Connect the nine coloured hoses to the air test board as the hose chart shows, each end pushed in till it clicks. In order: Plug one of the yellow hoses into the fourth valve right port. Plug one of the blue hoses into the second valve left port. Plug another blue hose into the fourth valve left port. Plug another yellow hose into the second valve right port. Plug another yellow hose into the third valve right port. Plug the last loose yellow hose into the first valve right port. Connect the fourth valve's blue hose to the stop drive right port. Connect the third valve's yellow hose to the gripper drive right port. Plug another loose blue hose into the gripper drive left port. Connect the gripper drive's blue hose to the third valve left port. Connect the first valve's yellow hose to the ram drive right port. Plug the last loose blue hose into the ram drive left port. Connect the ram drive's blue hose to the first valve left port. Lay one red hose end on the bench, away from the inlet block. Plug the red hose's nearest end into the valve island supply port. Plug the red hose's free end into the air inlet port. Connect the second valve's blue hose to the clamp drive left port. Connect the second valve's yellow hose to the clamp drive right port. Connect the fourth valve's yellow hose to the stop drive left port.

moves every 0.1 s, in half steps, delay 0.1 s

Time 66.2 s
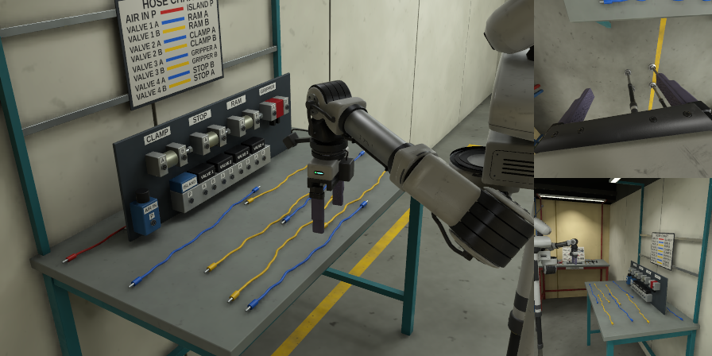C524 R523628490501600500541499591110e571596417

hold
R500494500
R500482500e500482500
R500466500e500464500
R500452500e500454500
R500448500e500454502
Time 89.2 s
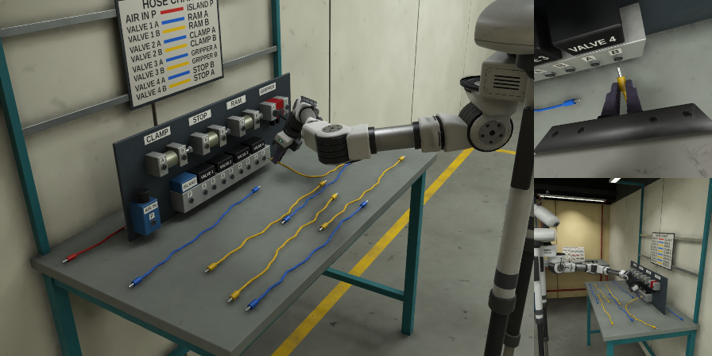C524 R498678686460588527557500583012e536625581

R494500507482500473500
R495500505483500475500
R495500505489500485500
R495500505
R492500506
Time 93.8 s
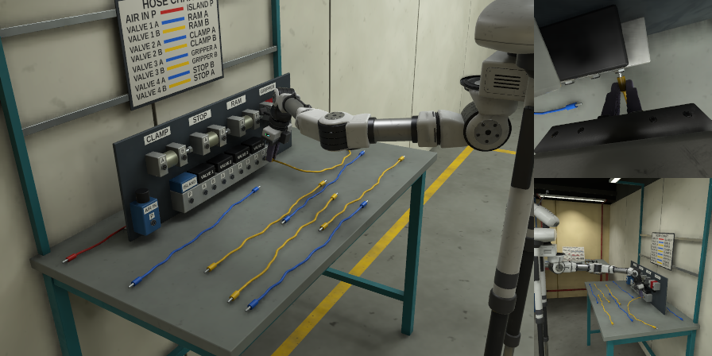C524 R494677690478596516557499582012e539621595

R495500503
hold
R495502503
R493500504
R493500504500500500500
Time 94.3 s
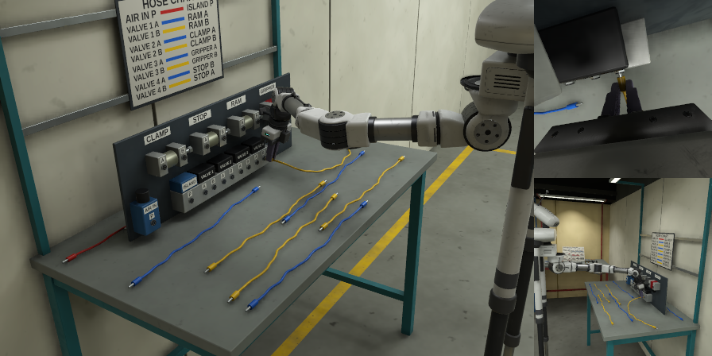C524 R494677690478596516557499582012e540621596

hold
R493502504500500500500
hold
R493502503500500500500
R493502503500500498500
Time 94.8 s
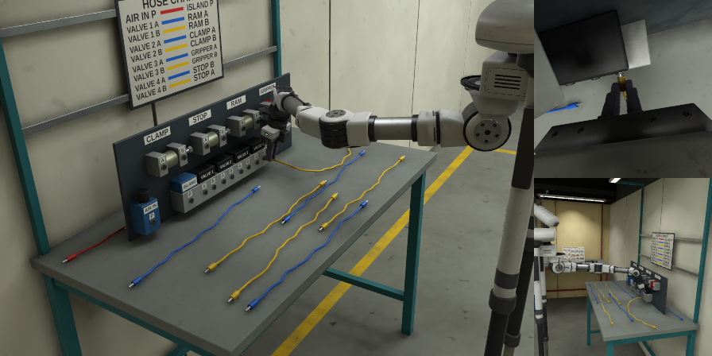C524 R494677690480597514557500582012e540621598

R500502502500500500500
hold
hold
hold
hold
R493502504
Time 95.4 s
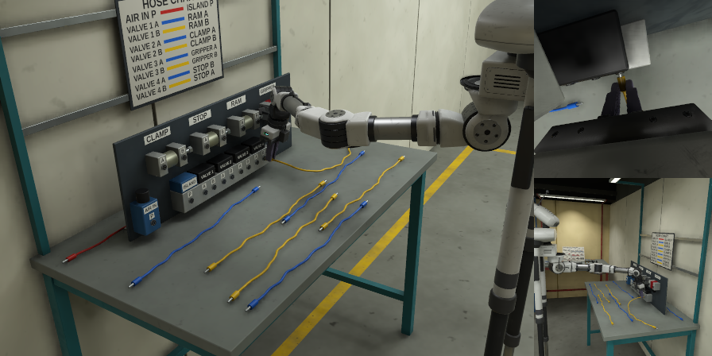C524 R494677690480597514557500582012e540621598

R486502509
R480502514
R478504515
R483502510
hold
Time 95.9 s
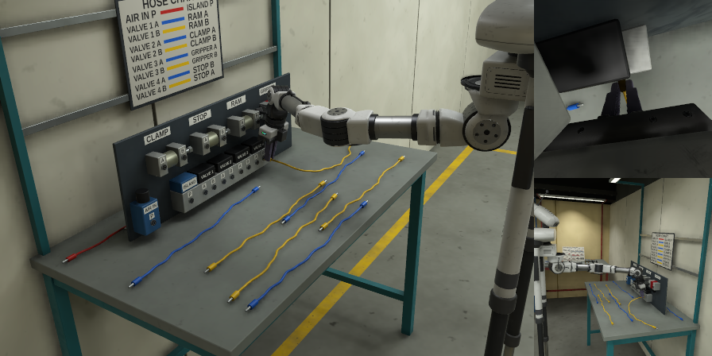C524 R492677691482598513557500582012e542621602

R490502508
R495502503
R500500502
R502500499
hold
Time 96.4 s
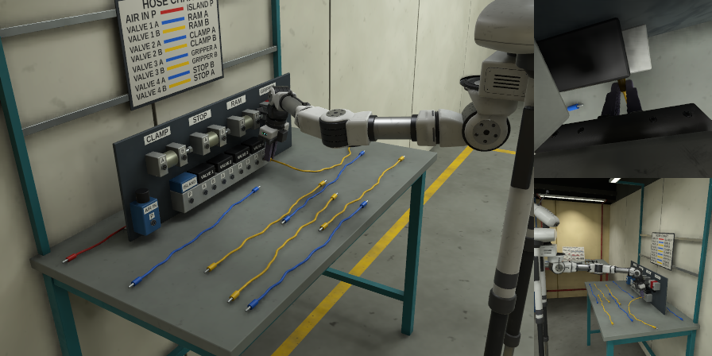C524 R492677691480597514557500582012e540621599

hold
R502500500500500500514
hold
hold
R500500498
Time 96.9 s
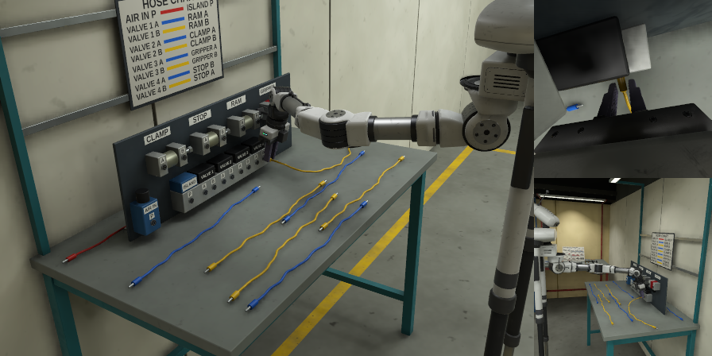C524 R493677691480597514557500582026e540621599

R500498498
R508492494500504500500
R517484488501510502500
R523478481503520503500
R522474474503530503500e485494441
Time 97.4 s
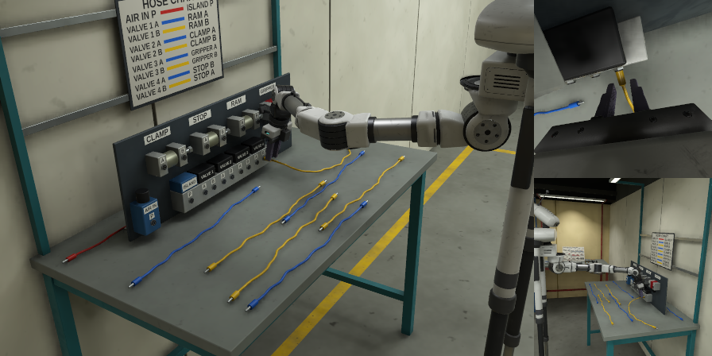C524 R496675688480596517563500578026e539621593

R520476468505536505500e484494439
R517478465505538505500e487498435
R511484463505538503500e490502436
R501486461505536503500
R493492459505536503500
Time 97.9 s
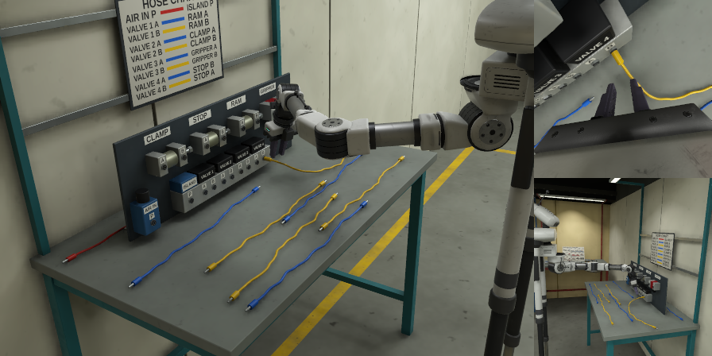C524 R499669679483595528585500552026e535621576

R487498458506536501500
R484504461506538501500
R480508464508538502500
R477508466508536502500
R475512465506536501500
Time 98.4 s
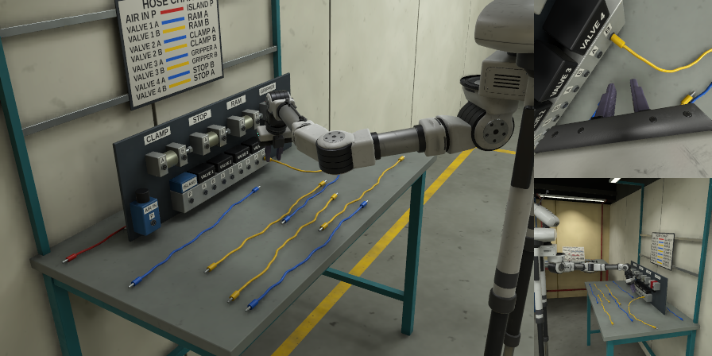C524 R495670669492592538598500521026e536626564

R474514469506538501500e502510482
R474516469506538499500
R472516471506536499500
R473518473508536500500
R473520473506538499500
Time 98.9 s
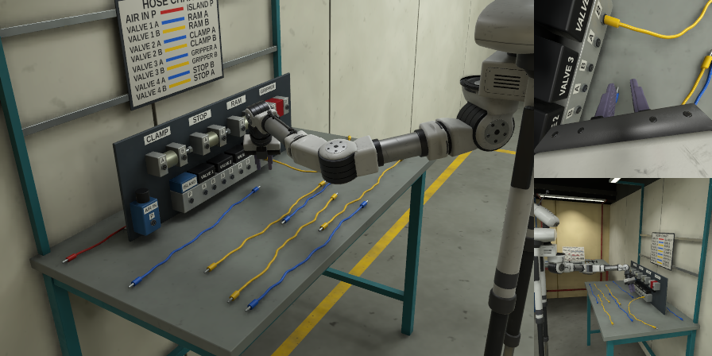C524 R488674661506590544599500487026e537630561

R471522473506538499500
R473526477507536497500
R474528479505534497500
R481528483504528499500
R488526489504520501500
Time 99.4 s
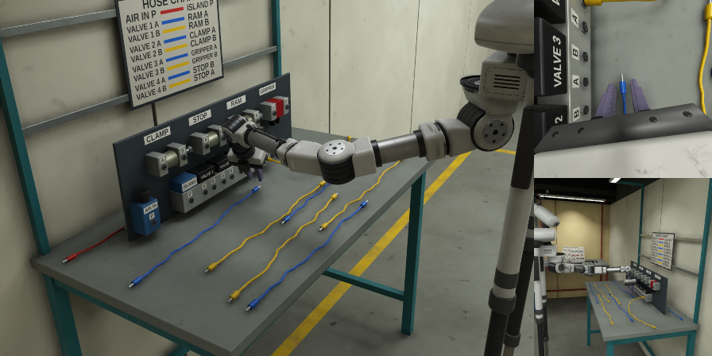C524 R481681655522587545590500457026e537632569

R493516494
R498506500500502500500
R500500500
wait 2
R500502500
R500506500500502500500
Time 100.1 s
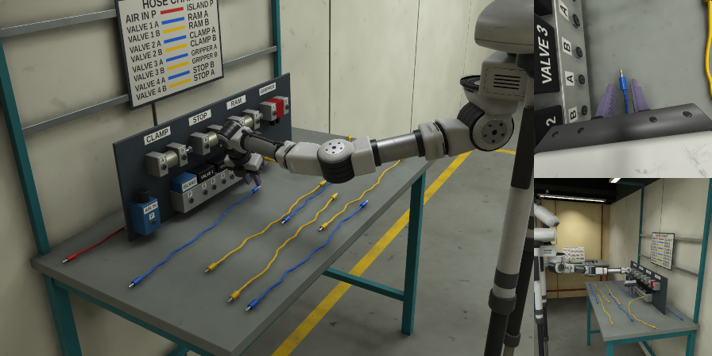C524 R480683654523586545589500453026e537633571

R500512502
R500512502500502500500
R500512502498502500500
R500512500498504500500
R500512500
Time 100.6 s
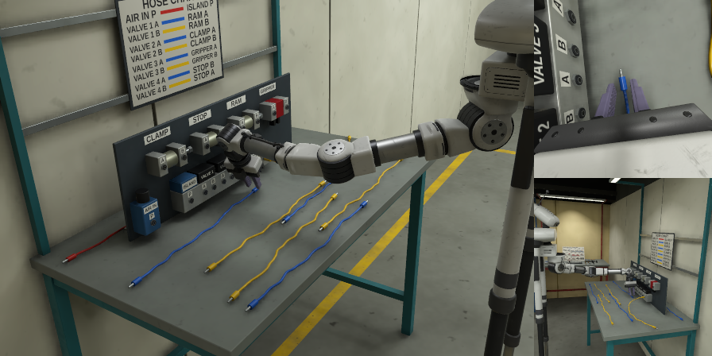C524 R480686655525587544588500452026e537633573

R499512498
R499510498
R499510498
R500510500
R503510505
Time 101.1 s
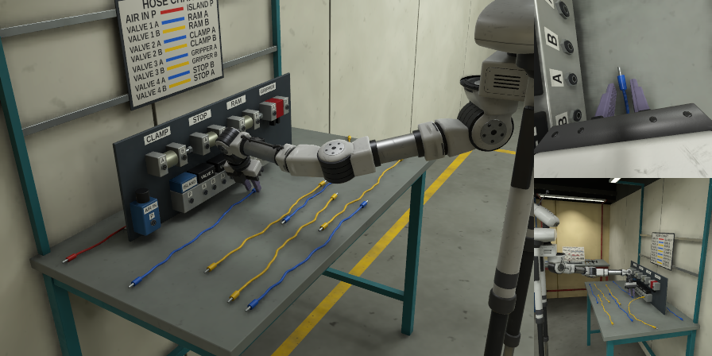C524 R480688654525587543587500451026e538635574

R504508507
R504508507
R504508507
R500500500
hold
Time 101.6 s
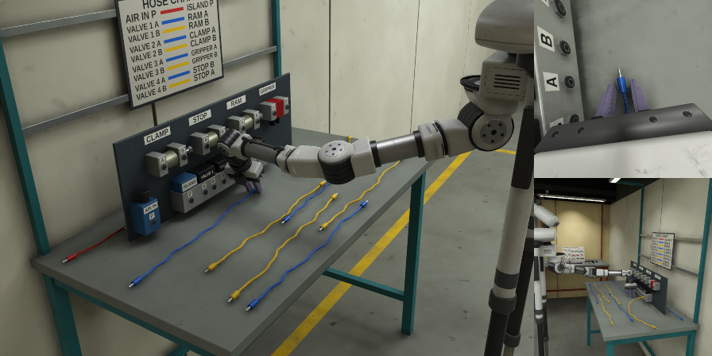C524 R481690655524587543587500451026e538635574

hold
hold
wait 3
R498502500500502500474
hold
hold
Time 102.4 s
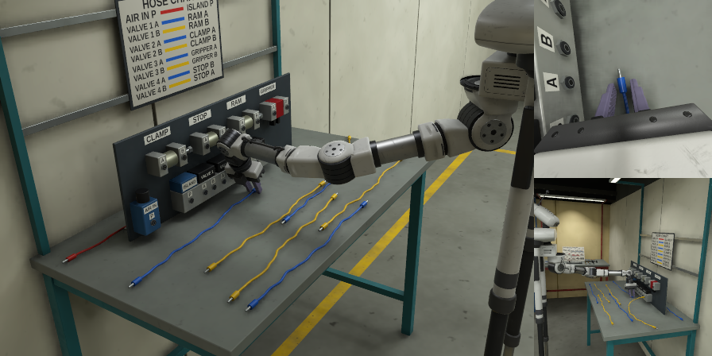C524 R481690655525587543587500450025e538635575

R500502500
hold
hold
hold
hold
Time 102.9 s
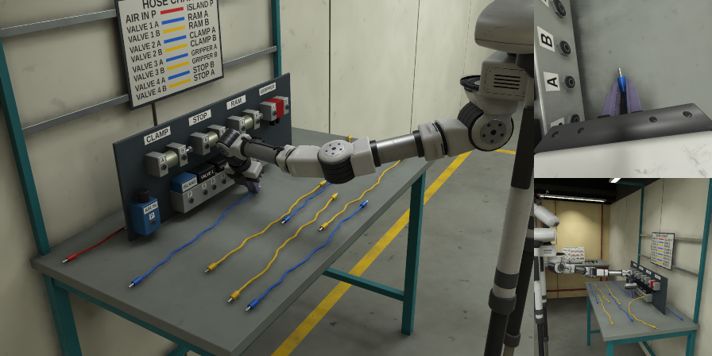C524 R480690655525587543587500450012e538635575

R497494493500494500500
R497486487500488500500
R493482486502478500500
R492484490502468500500
R492486490500462500500
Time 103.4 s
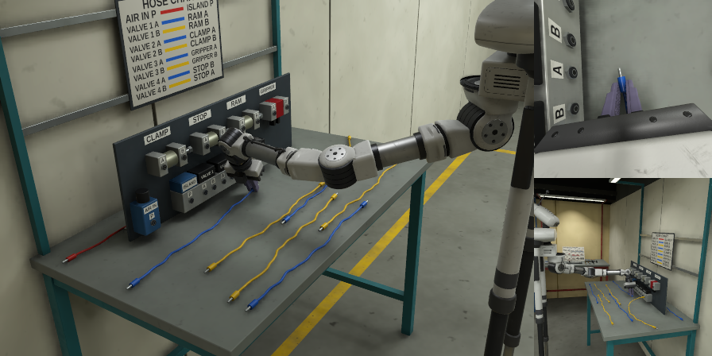C524 R479687652518587547593500464012e538637567

R494486490500460500500
R493486488500460500500e505504452
R493488488500460500500e504500456
R491486488502462500500e505500460
R492488490502462500500
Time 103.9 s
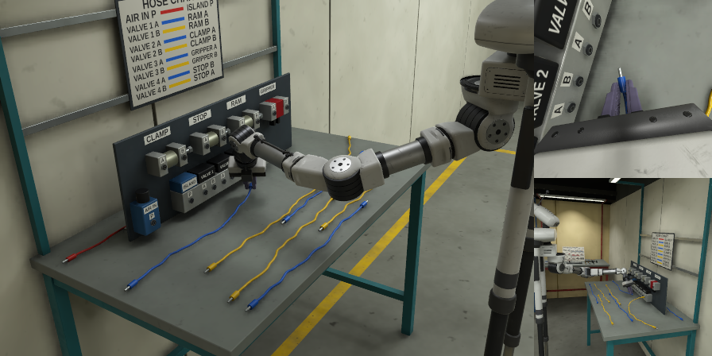C524 R477684649500587550600500500012e540638554

R491488488500460500500
R491490488500460500500
R491488488500460500500
R491488488500460500500e501490480
R489488487500462500500
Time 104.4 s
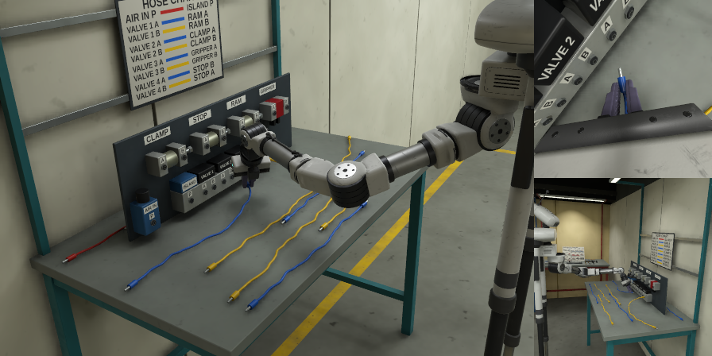C524 R475681646482587547593500536012e541638547

R489490487500462500500
R489490487500460500500
R489490487500460500500
R487490487500460500500
R486492489500460500500e498490500
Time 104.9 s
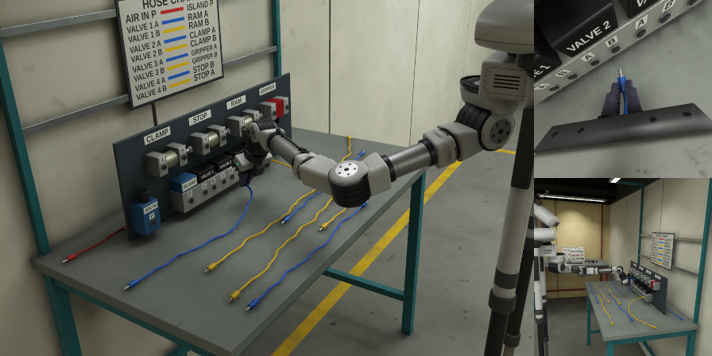C524 R472678643467587537575500566012e541637545

R484494490500462500500e494486507
R483496492500466500500
R481502495500478500500
R479508501500490500500
R485506503500496500500
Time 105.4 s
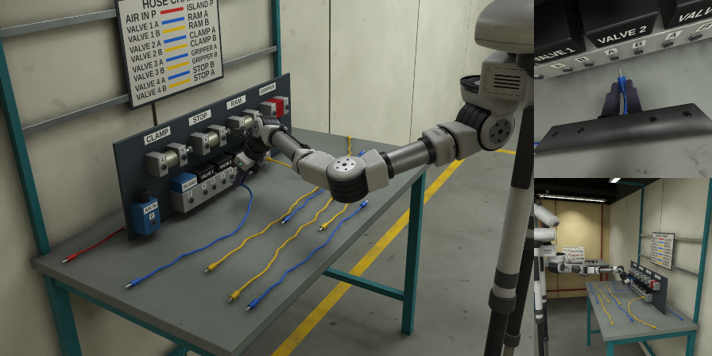C524 R467678641459587528557500582012e540635548

R496502501
hold
hold
hold
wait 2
R495502503
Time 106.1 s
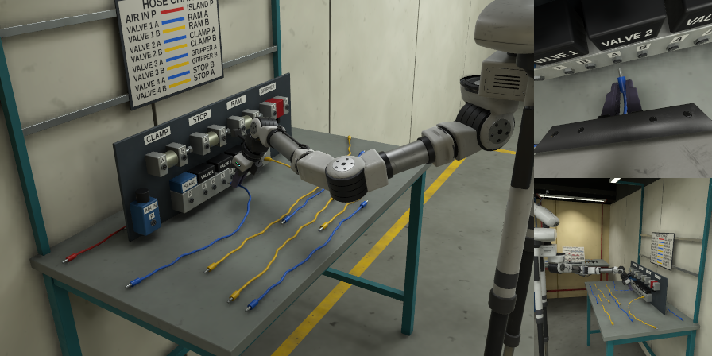C524 R466678641458587528556500583012e540635549

R488502507
R488502509
R488500507
R490498506
R490498506
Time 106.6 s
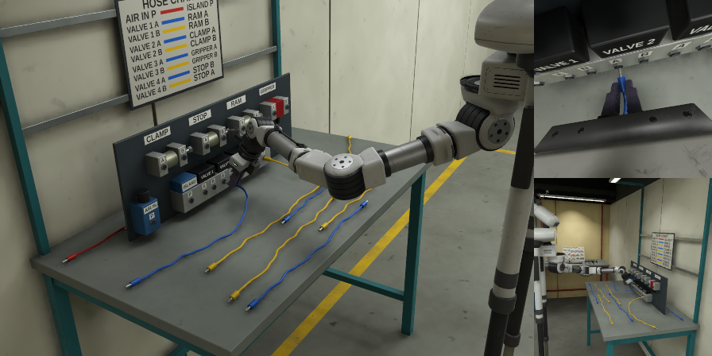C524 R464679643459587528556500583012e539635552

R490498508
hold
hold
R495500503
R500500498
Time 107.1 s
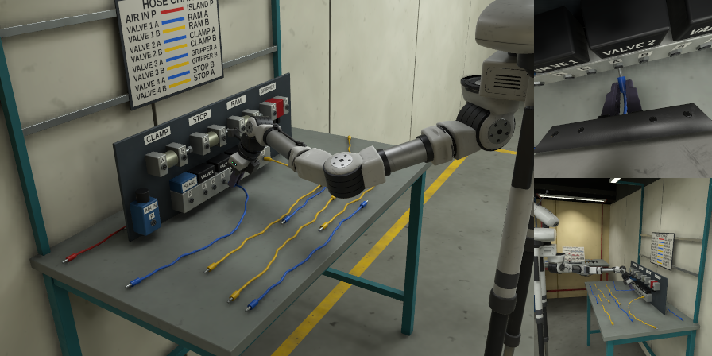C524 R464679643460587527556500583012e539634552

R502498499
hold
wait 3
R500500500
R498500501
R495500503
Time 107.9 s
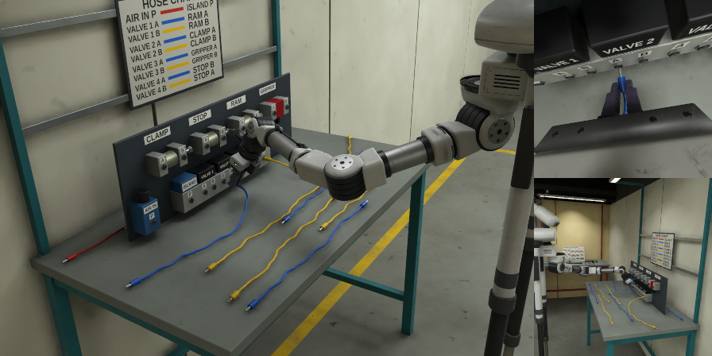C524 R464678642458587528556500583012e539635551

hold
R497500503
R497502503
hold
R497502503
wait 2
R497504503
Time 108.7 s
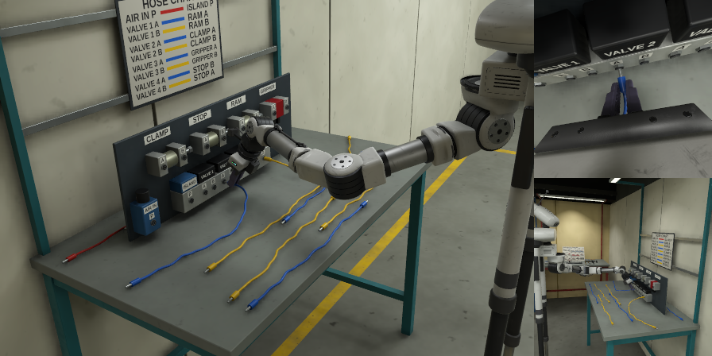C524 R464678643459587528556500583012e539635552

R498504501
R498502501
R495502503
hold
R497500503
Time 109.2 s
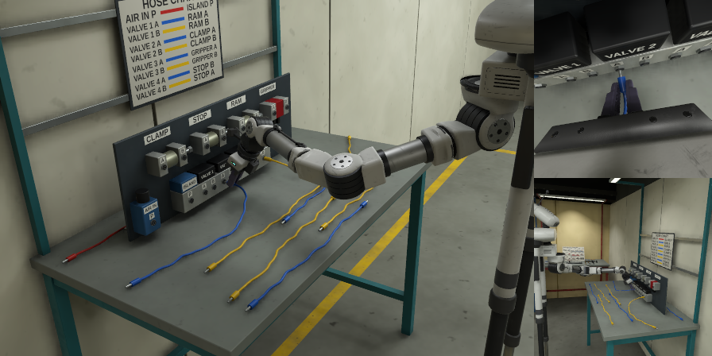C524 R463678643459587528556500583012e539635552

R495500503
hold
R495502503
hold
R493500504498500500500
hold
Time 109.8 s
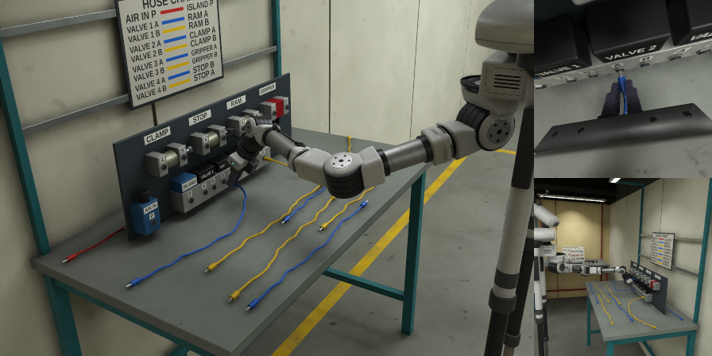C524 R463678643459587528556500583012e539634554

R495502503
R496502501
hold
R495502503
R495502503
R493500503
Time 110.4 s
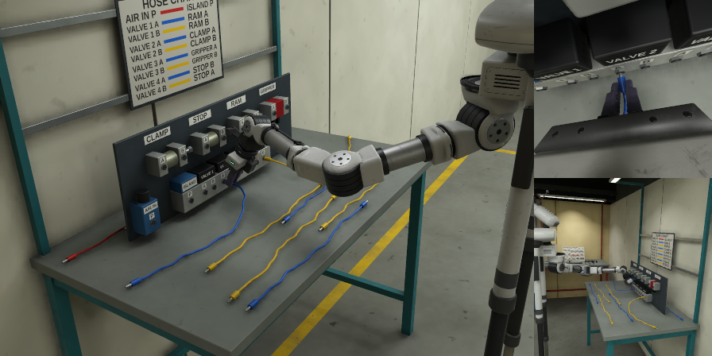C524 R462678644459587527556500583012e539634554

R493500504500500500500
hold
R493502504500500500500
R493502504500500500500
R493502503498500500500
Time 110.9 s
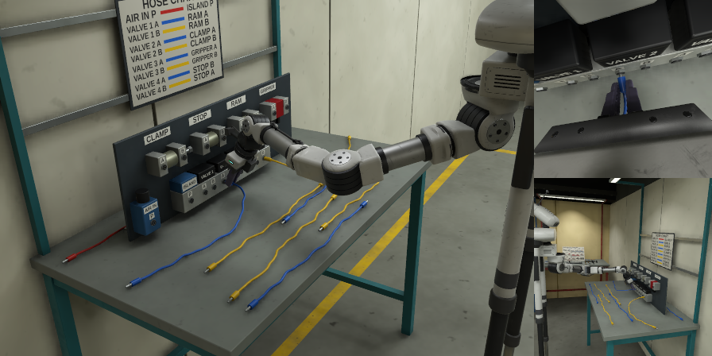C524 R462678644461588526556500583012e538633556

hold
R493502503500498500500
R500502500500500500500
hold
hold
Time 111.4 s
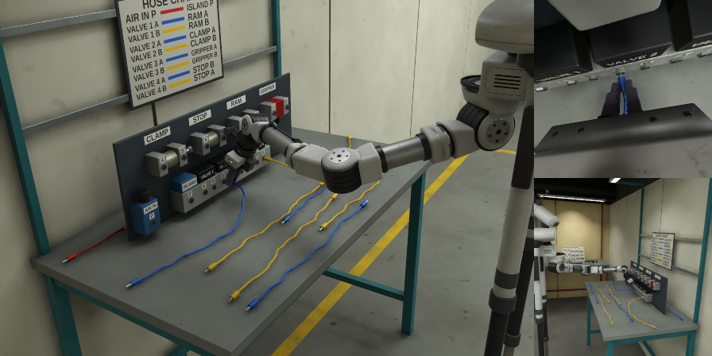C524 R462678644461589526556501583012e538633556

hold
hold
R493502504
R486502509
R480502514
